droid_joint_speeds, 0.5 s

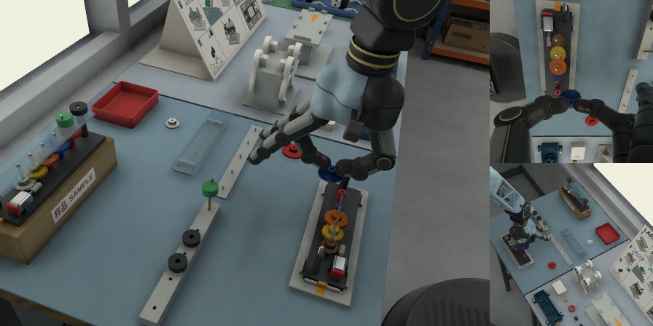R joints 3 26 16 128 -18 25 31, 560 94 88, 5 0 -100, 100 -6 5, 6, tips 0 -17 158, 30 111 167, 0 13 160, -30 111 168. Torso joints 465. Camera 595 589 502, 15 -74 -66, -96 -26 8

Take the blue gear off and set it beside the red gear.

[0.23, 0.18, -0.02, -0.27, 0.00, 0.08, -0.28, 1.00, 0.000, 0.000, 0.000, 0.000, 0.000, 0.000, 0.000, 0.000, 0.000, 0.000, 0.000, 0.000, 0.000]
